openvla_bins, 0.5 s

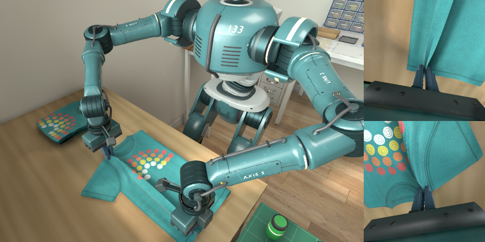R -253 118 765, -1 77 64, -64 49 -59, 4. L 27 278 576, 0 77 64, 66 -48 58, 7. Base. Camera 1390, 0 -77 -64

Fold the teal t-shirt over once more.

140 92 119 128 128 128 3 142 93 118 128 128 128 19 128 128 128
